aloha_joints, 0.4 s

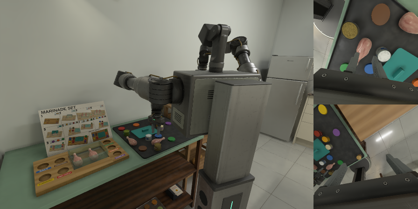R joints 133 25 -129 88 -75 39 145, 561 -280 1178, 0 0 -100, 0 -100 0, 110. L joints 92 22 -115 123 -69 -12 133, 397 164 874, 0 0 -100, 83 56 0, 37. Torso joints 764. Base. Camera -564 490 1402, 90 -31 -30, -31 -95 3
[1.602, 0.388, -2.007, 2.151, -1.198, -0.202, 2.318, 0.33, 2.323, 0.438, -2.243, 1.538, -1.301, 0.676, 2.531, 1.00, 0.764, 0.000, 0.000, 0.000]

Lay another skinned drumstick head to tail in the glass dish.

[1.592, 0.322, -1.995, 2.098, -1.200, -0.186, 2.266, 0.33, 2.322, 0.441, -2.245, 1.537, -1.300, 0.676, 2.528, 1.00, 0.764, 0.000, 0.000, -0.001]
